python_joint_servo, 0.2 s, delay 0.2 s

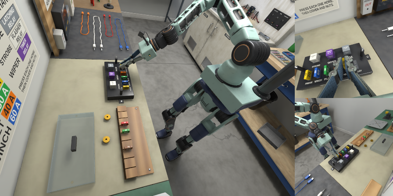R joints 99 70 69 129 -143 31 -103, 508 -277 954, 74 -13 -66, -16 -99 0, 7. Torso joints 415. Base. Camera 722 289 1445, -40 -50 -77, -90 38 21
arm.servo_j([1.734, 1.217, 1.210, 2.254, -2.488, 0.540, -1.805])
arm.gripper.move(0.007)
torso.move(0.415)
base.move(0.000, 0.000, 0.000)

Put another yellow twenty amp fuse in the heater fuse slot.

arm.servo_j([1.730, 1.246, 1.195, 2.249, -2.518, 0.551, -1.803])
arm.gripper.move(0.000)
